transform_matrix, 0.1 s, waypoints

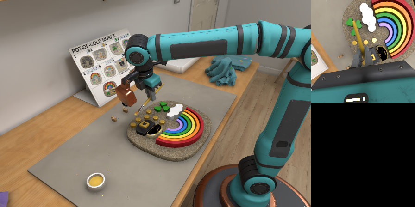R 461 284 150, 2 -29 -96, -100 -6 0, 10. Camera -124 783 645, 61 -55 -57, -65 -76 2
matrix: 0.053 -0.998 0.018 0.461 -0.956 -0.056 -0.287 0.284 0.288 -0.002 -0.958 0.150; gripper: 0.010

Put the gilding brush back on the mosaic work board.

matrix: -0.379 -0.922 -0.084 0.472 -0.900 0.388 -0.197 0.295 0.215 0.001 -0.977 0.152; gripper: 0.006
